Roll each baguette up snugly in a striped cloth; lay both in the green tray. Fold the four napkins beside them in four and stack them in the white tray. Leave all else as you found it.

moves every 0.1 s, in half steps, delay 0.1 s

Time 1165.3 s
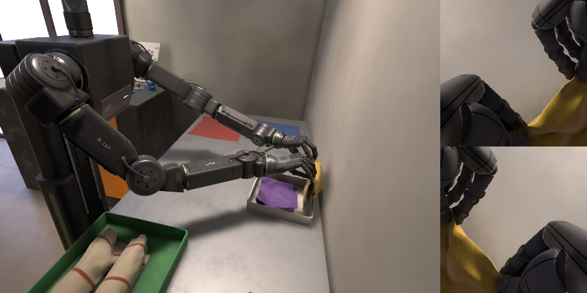C528 R572606405579559487560420505000t513532604i518544606m504545605r490538603l477540592e452593382 L580606427569559457459580544000t513468604i517457606m503454605r489462602l476460592e479576490

hold
hold
R497498498499500497500 L496500502
R497500498 L497502501
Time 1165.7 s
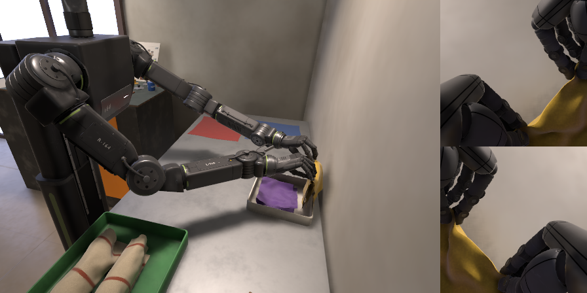C528 R572606405579559487560420505000t513532604i518544606m504545605r490538603l477540592e452593382 L580606427569559457459580544000t513468604i517457606m503454605r489462602l476460592e479576490

R497506498 L497506501499500497500
R499510497499500497500 L497508501
R499512497 L497510501
R499512497499500497500 L500512500499498497500
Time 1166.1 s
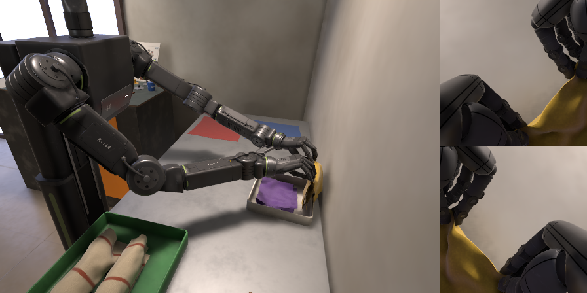C528 R572607405580558486559420505000t513532604i518544606m504545605r490538603l477540592e453593382 L580607427569558457460581543000t513468604i517457606m503454605r489462602l476460592e479576488

R499512497499500497500 L500512500498498496500
R499510497499500497500 L498512499
R499510497499500497500 L496508500499500497500
L497506501
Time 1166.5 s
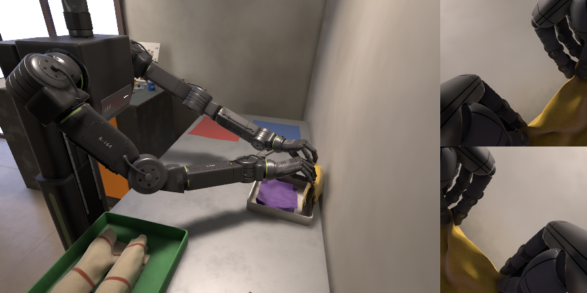C528 R572609405581557486558419506000t513532604i518544606m504545606r490538603l477540592e454592382 L581609427570556456461582542000t513468604i517457606m503454605r489462602l476460592e479575484

R497504498
hold
L495496501
hold
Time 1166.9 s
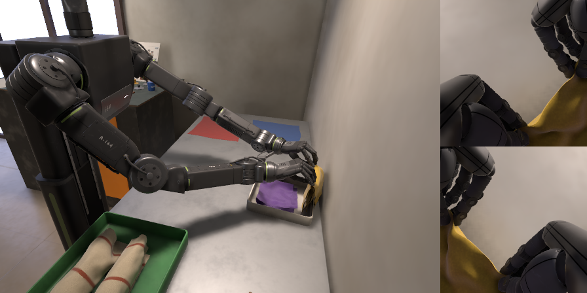C528 R573611405582556486557418506000t513532604i518544606m504545605r490538603l477540592e454591382 L581611427570556456461582542000t513468604i517457606m503454605r489462602l476460592e479574480

hold
hold
hold
R477506507 L474508508502500501500
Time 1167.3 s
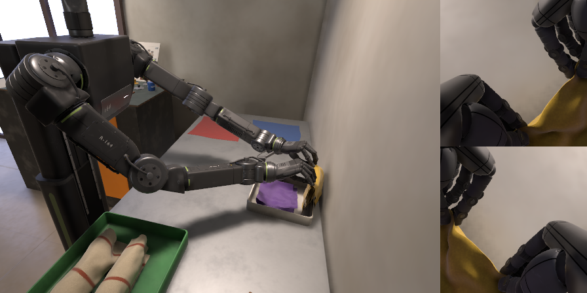C528 R573611405582556486557418506000t513532604i518544606m504545605r490538603l477540592e454591382 L581611427570556456461582542000t513468604i517457606m503454605r489462602l476460592e479574480

R454518515500500504500 L452518518502500504500
R429532526503500511500 L427530529504500509500
R417538530505500515500 L412536534505500515500
R421540528506500517500 L416536532506500517500
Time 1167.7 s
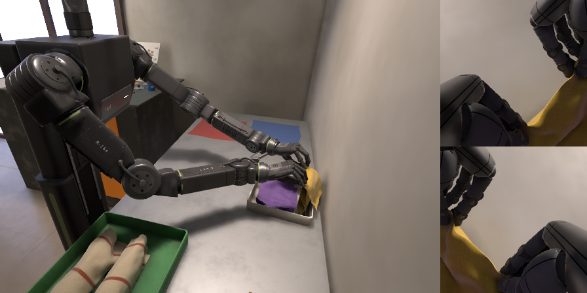C528 R565615408579559487560420505000t513532604i518544606m504545605r490538603l477540592e449596382 L574615430569559457458580543000t513468604i517457606m503454605r489462602l476460592e475581491

R437534521506500517500e453530500 L432532525506502517500
R461524512505500512500e475516499 L459522515
R481512505503500506500e490506497 L479512508
hold
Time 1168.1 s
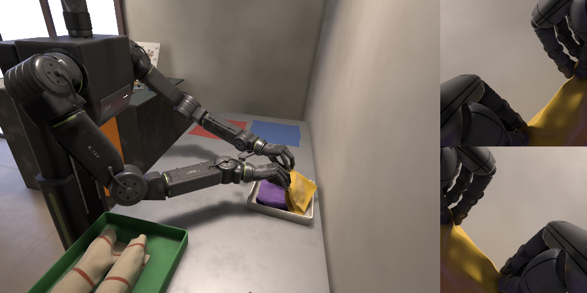C528 R555620411574566489567426503000t513532604i518544606m504545605r490538603l477540592e440602383 L564620433563566459452575546000t513468604i517457606m503454604r489462602l476460592e467589502

L495498501502500501500
hold
hold
hold
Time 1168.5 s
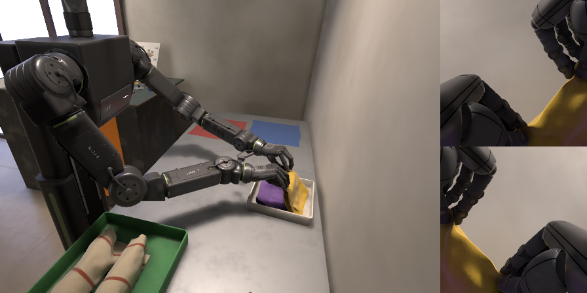C528 R555621411574567489567426502000t513532604i518544606m504545605r490538603l477540592e439602383 L564620434562567459451574546000t513468604i517457606m503454604r489462602l476460592e466590503

R498498499
hold
R496500500502500501500 L496500502500500500500
R493502500502500504500 L494502503501500503500
R489506503503500506500 L487506506503500506500
R484510504504500509500 L482508508504500509500
R479514508504500514500 L478512510506500513500
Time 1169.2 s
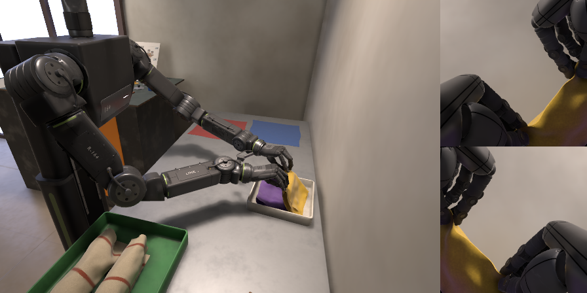C528 R554621412572568490569427501000t513532604i518544606m504545605r490538603l477540592e439603383 L563621434561568460450573547000t513468604i517457606m503454604r489462602l476460592e465590504

R473518510506500517500 L472518512507500516500
R471522511507500520500 L470520512508500518500
R470522512508500521500 L469522514508500521500
R471522511508500521500 L469522514509500524500
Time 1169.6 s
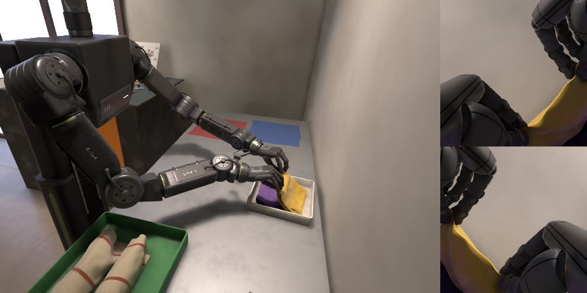C528 R550624414566575492575434499000t513532604i518544606m504545605r490538603l477540592e437604382 L559624436555574462444567549000t513468604i517457606m503454604r489462602l476460592e463591507

R471522511510500522500 L470524512509500524500
R472524509509500524500 L472522512509500524500
R474522508507500523500 L473520510508500521500
R478520506507500520500 L477518507509500519500
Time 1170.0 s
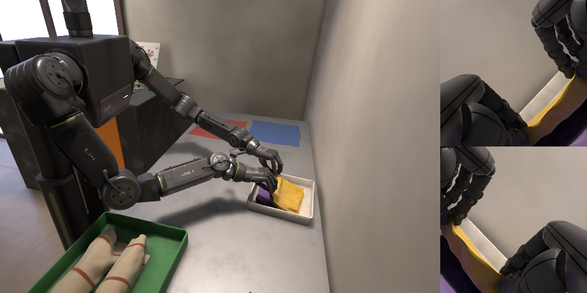C528 R545629416556583496583444496000t513532604i518544606m504545605r490538603l477540592e435604382 L554629438545583466436556552000t512468604i517457606m503454604r489462602l476460592e462591510

R481516505506500517500 L480514507507500516500
R486510504505500512500 L485510505505500512500
R490506501504500509500 L488504505504500509500
hold
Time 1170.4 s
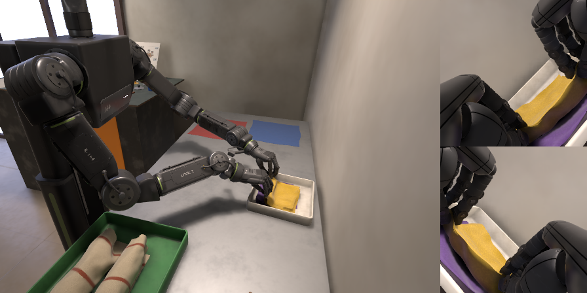C528 R542632417547588499588453494000t513532604i518544606m504545605r490538603l477540592e435605381 L551632439537588469431548554000t512468604i517457606m503454605r489462602l476460592e462591511

hold
hold
hold
Rt502520491i499487494m500495497r500502500l499502500 L498498499t503479491i499513494m501503498r500498501l500498500
Rt501507497i500498498m500502499r500506499l498507501 Lt501492496i500500499m501497499r499492501l498491501
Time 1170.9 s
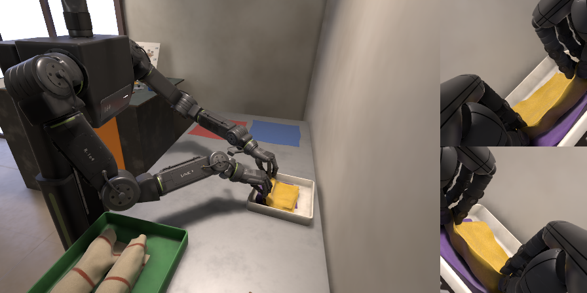C528 R541633417545589500589455494000t513532604i518544606m504545605r490538603l477540592e435605381 L550632439534589470429545554000t512468604i517457606m503454604r489462602l476460592e462590512

Rt500494500i499510500m500509500r499515500l499515501 Lt500506500i500490500m500491501r499484501l499482501
Rt499489501i499513500m500510500r500516500l500517500 Lt500511501i500487500m500491501r500487500l501484500
Rt499487501i499512499m500509500l501511499 Lt500513501i500487499m500493501r501493499
Rt499493500i500506499m500504500r500506500l501505499 Lt500507500i500494499r501495499
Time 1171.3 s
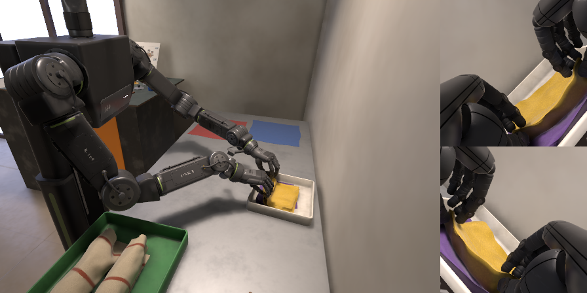C528 R541633417545589500589455494011t513529604i518552606m503553605r489551602l476554593e435604381 L550632440534589470429545554012t513472604i518449606m503446605r488448603l476445593e462590512

Ri500501500 Lt500502500i500499500m500499500l500499499
hold
hold
hold
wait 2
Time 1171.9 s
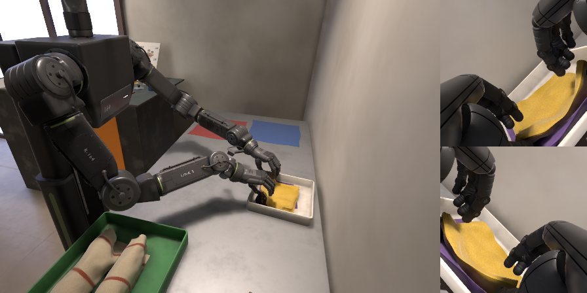C528 R541632417545589500589455494023t512522604i518557605m503557605r489557602l477558592e435604381 L550632439534589470429545554023t513478604i518444605m504443605r489443602l477441591e462590512

hold
L496496500
R496496500
R496492500 L495492501501500503500
R495490501501500503500 L495490501
R492484502501500505500 L492484502502500504500
R492478502501500505500 L492478502502500504500
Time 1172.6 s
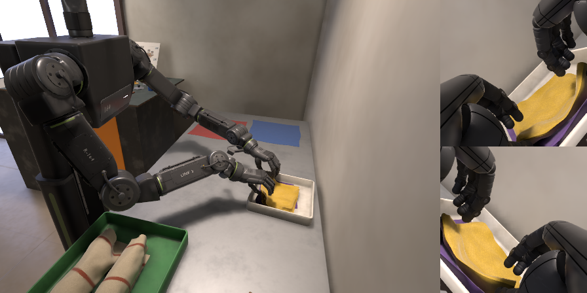C528 R541632417545589500589455494023t512522604i518557605m503557605r489557602l477558592e435604381 L550632440534589470429545554023t513478604i518444605m504443605r489443602l477441591e462590512

R490472501501500505500e510494487 L489470503501500505500
R490466501503500506500e516490481 L489466503503500506500
R490462501503500506500e522486474 L490462501502500508500
R492460502504500509500e527482470 L490460501502502508500
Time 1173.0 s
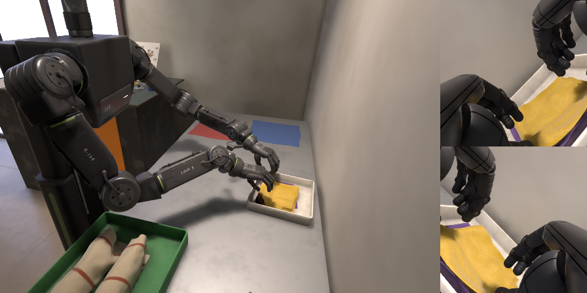C528 R540628418542591501591458493023t512522604i518557605m503557605r489557602l477558592e436604379 L548628440531591472428542555023t513478604i518444605m504443605r489443602l477441591e462589514

R492462502e529480471 L493464500502500508500
R493468500503500506500e524482475 L493468500503500506500
R495476501e518488485 L496474500
R496482500502500504500 L496482500
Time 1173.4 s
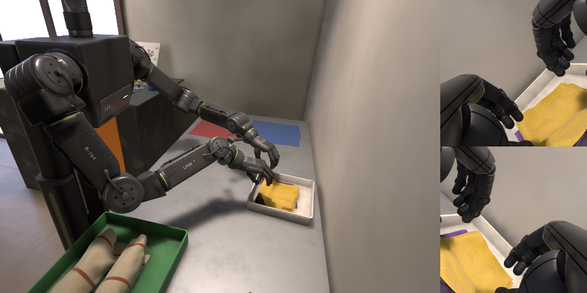C528 R539622418538592502592462493023t512522604i518557605m503557605r489557602l477559592e440601374 L547622441527592473426538556023t513478604i518444605m504443605r489443602l477441591e463587516

R497490501501500503500 L496488500
hold
hold
hold
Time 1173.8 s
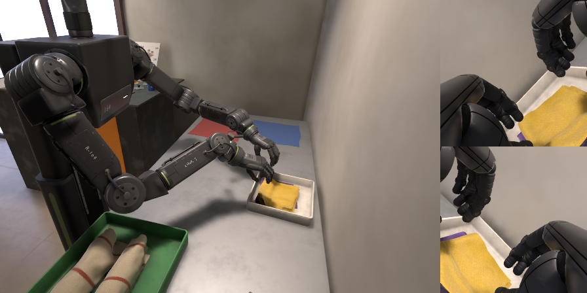C528 R538620418536593503593464492023t512522604i518557605m503557605r489557602l477559592e441600373 L547620441526593473426537556023t513478604i518444605m504443605r489443602l477441591e464586517

hold
R497498501e523478469
Re544454440
Re562432423
Re567420426 L498500499
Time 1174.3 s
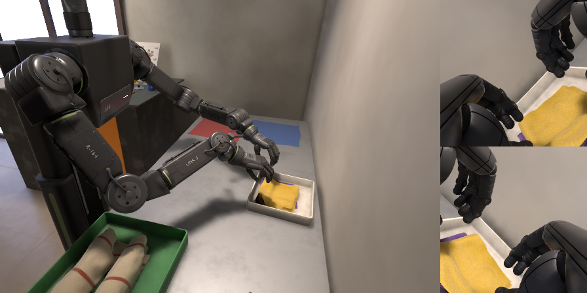C528 R538620419537593503593464492023t512522604i518557605m503557605r489557602l477559592e444598369 L547619441526593473426537556023t513478604i518444605m504443605r489443602l477441591e464586517

Re568410436
Re568404447
Re566398460
Re565394473
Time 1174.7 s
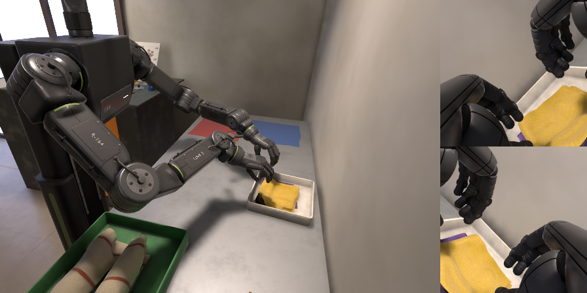C528 R538620419537593503593463492023t512522604i518557605m503557605r489557602l477559592e455584358 L547620441526593473426537556023t513478604i518444605m504443605r489443602l477441591e464586517

Re562392485
Re558390497
Re556388512
Rt500498500i500502500m500502500r500502500l500502500e550390522 Lt500501500i500498500m500499500r500498500l500498500
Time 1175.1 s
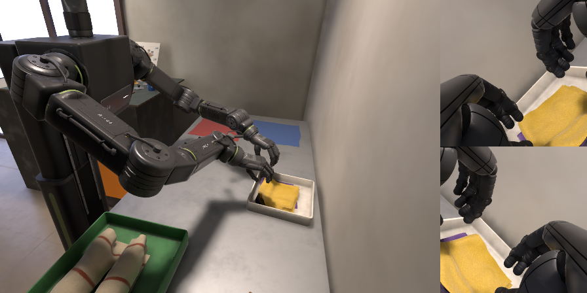C528 R538620419537593503593463492023t512522604i518557605m503557605r489557602l477559592e465567355 L547620441526593474426537556023t513478604i518444605m504443605r489443602l477441591e464586517

R494494494t500493500i500508500m500507500r500508500l500508500e536412521 L494496503501500503500t500507500i500493500m500493500r500493500l500493500
R488490493498500503500t500491500i500510500m500509500r500510500l501509500 L489492507501498503500t500510500i500490500m500490500r500490500l500490500
R476486493497498505500m500507500l500507500 L480486514503496502500t500508500
R463482492498498508500 L470482519505492503500
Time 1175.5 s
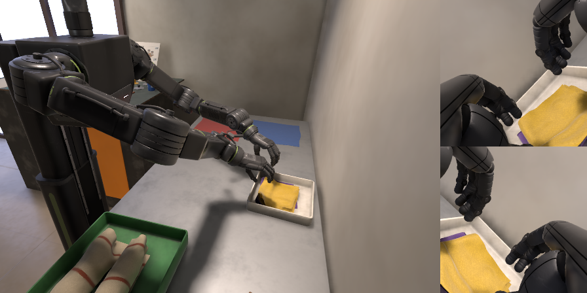C528 R538620418537593503593464492035t512516604i518564606m503563605r489564602l477565592e472552357 L546619441525593474425536556034t513484604i518437606m503437605r489437602l477435592e464586518

R448476490497496510500 L459476529509490505500
R437470488496496511500e492468467 L450470538510486506500
R428468485495496513500e489466463 L441466542512484507500
R422466482495496513500e487464462 L436466546512484507500
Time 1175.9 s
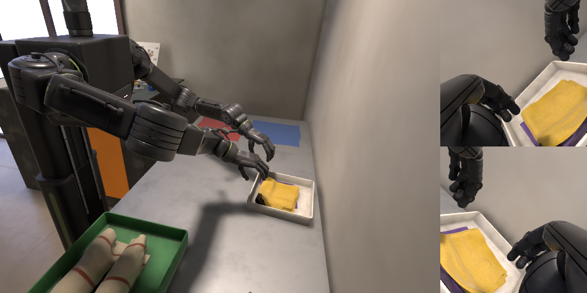C528 R530616417532595502595468495042t512513604i518567605m503566605r489567602l477568592e471548353 L541616446524595479421532553042t513488604i518433606m503433605r489433602l477431591e460587522

R420470478496496514500e484466460 L430470544511482509500
R418474473496496514500 L426474542510480511500
R420482467497496512500 L422480538507478511500
R420488462497498512500 L419488536507476511500
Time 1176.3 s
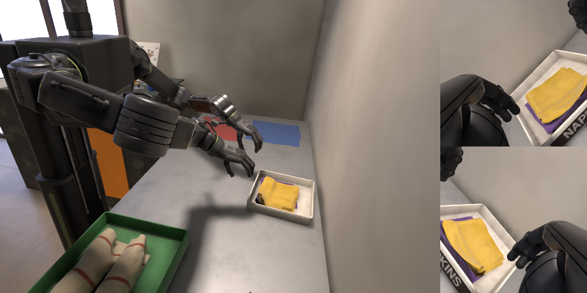C528 R517611413525597500597475497042t512513604i518567605m503567605r489567602l477568592e468542346 L529611454522597487415525546042t513488604i518433605m503433605r489433602l477431591e454587529

R421492460499500513500 L418494533506476510500
R424496460500500512500e468488456 L419496531506476510500
R432498462500500512500 L426498526504480509500
R443500466499500509500 L438500522504482509500
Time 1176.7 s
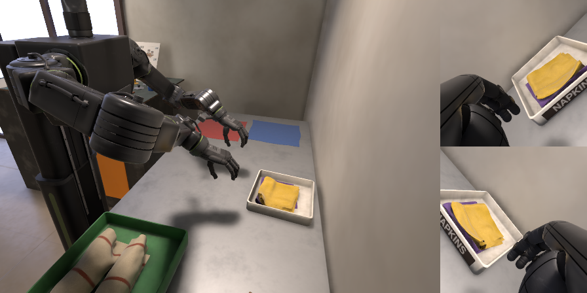C528 R504610407519598500598481498042t512513604i518567605m503567605r489567602l477568592e463540338 L516609460518598493408519535042t513488604i518433605m503433605r489433602l477431591e448588534

R457500475500500507500 L453500516503486506500
R471500483 L466500510504490505500
R483500490 L480500507502494504500
R489500496499500502500
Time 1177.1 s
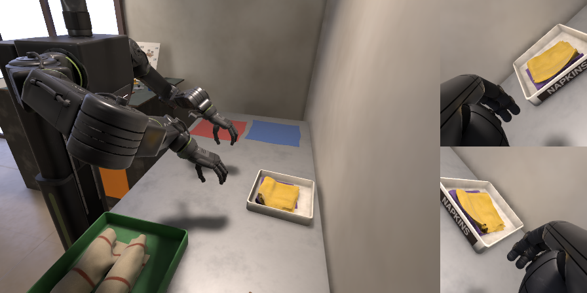C528 R496610402515599500599485498042t512513604i518567605m503567605r489567602l477568592e458539333 L507610463514599496405515526042t513488604i518433605m503433605r489433602l477431591e444588536

hold
L497498501
hold
hold
R505500503t500505500i500495500m500496500r500495500l500496500 L503500495500502500500t500494500i500505500m500505500r500504500l500506500
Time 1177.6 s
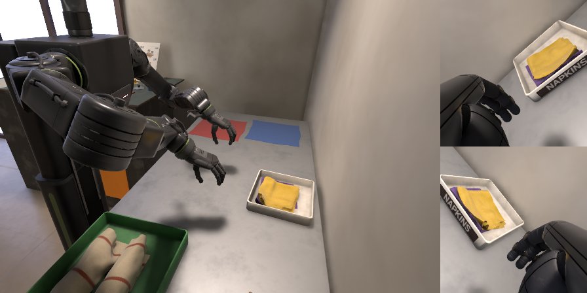C528 R495610402514599500599486498042t512513604i518567605m503567605r489567602l477568592e458539333 L506610463513599496404514525042t513488604i518433605m503433605r489433602l477431591e443588536

R513500505m500495500 L510500492500504500500r500505500
R526502511502502501500t500505500i500494500m500495500r500495500l500496500 L521502484497508501500t500494500i500506500m500505500r500505500l500506500
R536504517503502502500t500504500i500494500m500495500r500495500l500496500 L532504477497510501500t500496500i500506500m500505500r500505500l500506500
R553506524504502500500i500494500m500495500r500495500l500495500e525498529 L545508466496514502500t500496500i500506500m500505500r500504500l500506500
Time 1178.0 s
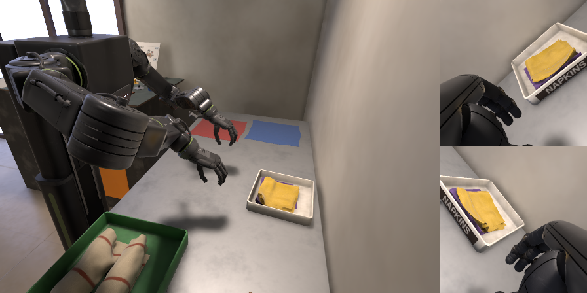C528 R498610403513599500599487498031t512518604i518561606m503561605r489562602l476564592e459539334 L509610462513599496405513528030t513482604i518439606m504439605r489438602l477438591e445588535

R563508530506502501500t500503500i500494500m500495500r500495500l500495500 L557508459496516502500t500496500i500506500m500505500r500504500l500505500
R573508534506504501500t500503500i500494500m500495500r500495500l500495500 L562508453495520504500t500496500i500506500m500505500r500504500l500505500
R579508535506504501500t500503500i500494500m500495500r500495500l500495500 L566508451495522504500t500496500i500506500m500505500r500504500l500505500
R580508538506504501500t500503500i500494500m500495500r500494500l500494500 L569510450495522504500t500496500i500506500m500505500r500504500l500505500
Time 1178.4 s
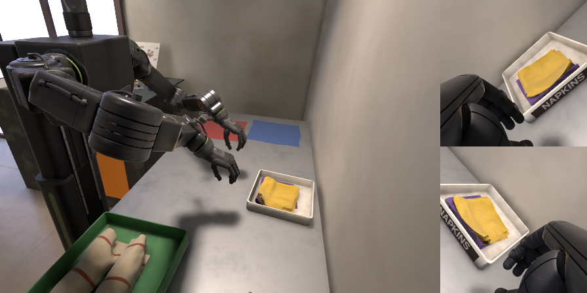C528 R509612408512599503599488496020t512521604i518553606m503555605r489555602l476558592e463540339 L518612455510599493408512537019t513477605i518447606m504445605r489443602l477445592e451589529

R580510538507504500500t500504500i500494500m500495500r500494500l501494500e531510551 L570510448495522504500t500496500i500506500m500505500r500504500l500505500
R579512535507504500500t500504500i500494500m500495500r500494500l501494500e530510552 L572512449496520502500t500495500i500506500m500505500r500504500l500505500
R580516529506504501500t500504500i500493499m500495500r500494500l500494500e526512550 L572514452496518502500t499495500i500507500m500505500r500504500l500505500
R577522520t500504500m500495500r500494500l500494500e523516548 L571520458496516502500t499495500m500506500r500504500l500505500
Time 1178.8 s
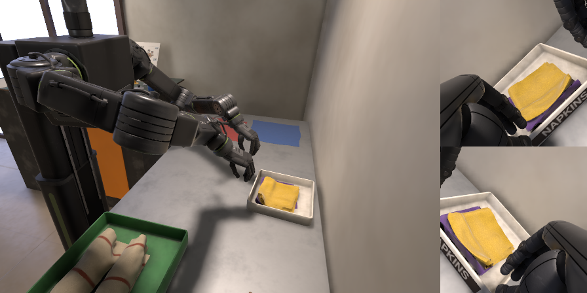C528 R523614414511599506599490493009t513525604i518546606m503549605r489548602l477550592e468541347 L530614446506599490413510548007t513472605i518454606m504451606r489448602l476451592e460588521

R575526511503502502500t500504500m500495500r500495500l500495500e519522546 L571526463496512502500t500495500m500506500r500504500l500504500
R571534502t500504500m500495500e515526541 L570534467499508502500t500495500r500505500
R566540495502502501500t500504500m500497500e512530539 L570540472499504502500t500495500r500505500
R560546489502500501500t500505500e512530539 L567544477502502501500t501494498i499504499m500502499r500505500
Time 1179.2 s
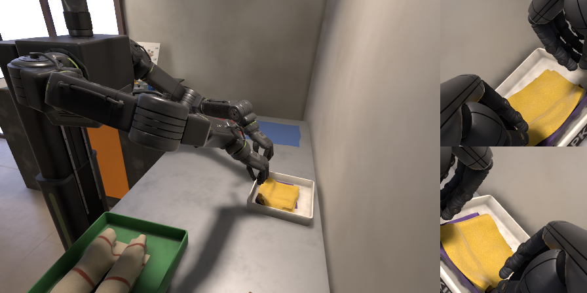C528 R535619416509599507599492492000t513530604i518542605m503542606r489542603l477544592e472544355 L542619440502599488416509554000t512467605i518458606m504458606r489454602l476456592e467585511

R552548487501500503500t500505500 L560544482502500501500t502486495i499508497m500504498
R539548488501500503500t500505500 L548544486503500502500t501488495i499508497
R528546491501500503500t500503499i499499500m500499499 L534540490502500504500t501496499i500503499m500501500
R513540494501500505500t501511496i499494498m500497498 L519534495504500505500t501498499i500501500
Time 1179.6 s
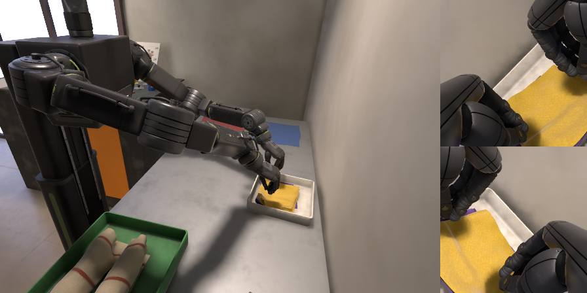C528 R544627414507599508599494492000t513534605i518543605m503542605r489542602l477544592e474549361 L552627437500599489416506554000t512464604i518459605m503459605r489458602l476456592e473583501

R501536498501500505500t501512495i499492497 L505530499504500505500
R490528501500500507500t501503499i500497499m500499500 L495522501504500505500
R481522505500500507500 L486518504506500506500t501496499
R475514506499500509500 L481512505506500506500m500501499
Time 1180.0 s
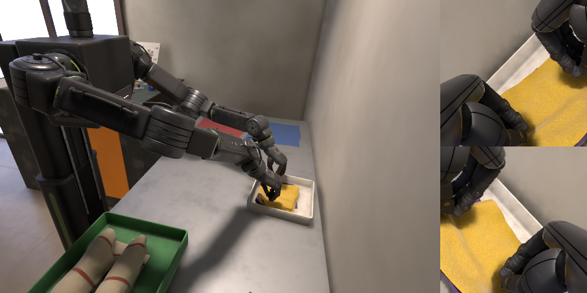C528 R545633414503600509600498492000t512535604i518543605m503541605r489542602l477544592e474553364 L554632437497600491416502555000t512465604i518458606m503459605r489458602l476456592e474582496

R471508506501500510500 L478510506505500508500
R471506506501500510500 L476510505505500508500t501496499i499503499
R473506507501500510500t501511495i499492497m501496498r500496500l500496500 L479510504505500508500
R478506506499500509500t503520491i498488495m501493497 L481512505505500508500t501492497i499507497m500503499r500504500l500504500
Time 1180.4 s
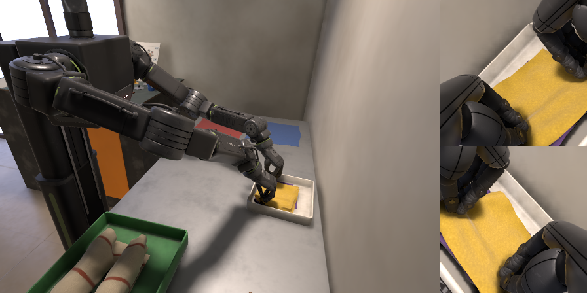C528 R540635415498600509600503492000t512535604i518543605m503541605r489542603l477544592e473554364 L550634438493600494416497555000t512465604i518458606m503459605r489458602l476456592e474583497

R484508504500500507500t503522489i498487494 L484514504505500508500t502483493i499512495m501505498
R489508503501500505500t503520490 L487514502t504477489i498515493m501507497
R492508502500500504500i500486494 L490512501502500504500
R493506500 L493508500t503480490
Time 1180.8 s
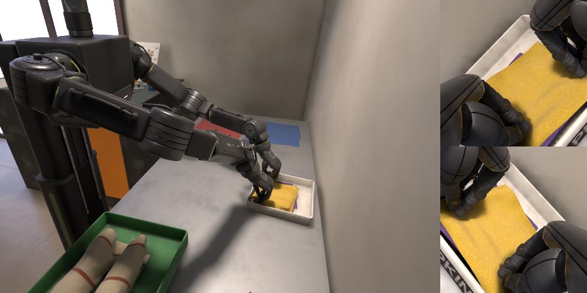C528 R538637416493599510599507492000t512539603i520541605m504540605r489538602l477540592e473554364 L548636438489599496416493554000t512461603i520460605m504460605r489462602l476460592e473583497

R495504501501500503500 L495506501502500501500m500507496
L496502500502500501500
hold
hold
